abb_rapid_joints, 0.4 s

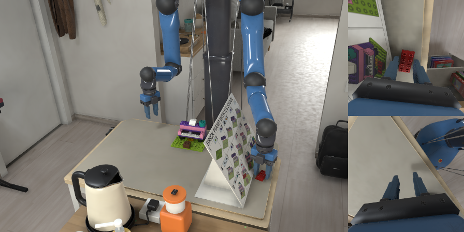R joints 0 -10 122 0 -112 -61, 363 -215 98, 0 0 -100, -87 49 0, 37. L joints 19 28 60 0 -88 -33, 568 388 25, -1 0 -100, 23 97 0, 40. Torso joints 735. Base. Camera 1712 520 938, -79 -36 -49, -38 92 -6
T_ROB_R: MoveAbsJ [-0.1,-9.8,122.0,0.1,-112.4,-60.5], vmax, fine, tool0;
T_ROB_R: g_MoveTo 37.4;
T_ROB_L: MoveAbsJ [19.4,27.9,60.1,-0.1,-88.3,-32.9], vmax, fine, tool0;
T_ROB_L: g_MoveTo 39.6;
Set_torso [735.4];
Set_base [0.0,0.0,0.0];

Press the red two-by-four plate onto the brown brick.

T_ROB_L: MoveAbsJ [19.4,28.1,59.3,-0.1,-87.6,-32.9], vmax, fine, tool0;
T_ROB_L: g_MoveTo 0.0;
Set_base [-0.1,0.0,0.0];
